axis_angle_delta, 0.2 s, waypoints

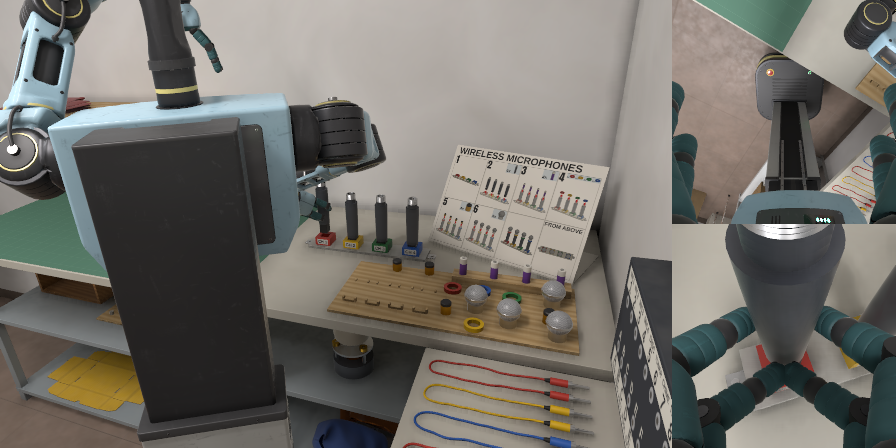R 621 -245 892, 54 -58 -61, -73 -68 0, 28, tips 19 -21 130, 19 23 131, -19 5 126, -19 -5 126. L 482 38 1338, 0 0 -100, 0 -100 0, 112, tips 19 66 131, 19 -66 131, -19 -66 131, -19 66 131. Base. Camera -713 -133 1441, 91 -11 -40, -14 -99 -6

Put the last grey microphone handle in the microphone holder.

right position: 0.0 -0.1 -0.1; rotation: 0.19 0.98 0.09 0.2; gripper: 1.3; thumb: 0.0 2.3 -0.9; index: 0.1 -3.7 -1.9; middle: 0.0 -1.8 -1.1; ring: 0.0 1.8 -1.1
left position: 0.0 0.0 0.0; rotation: -0.72 -0.68 0.15 0.1
base: 0.0 0.0 0.0
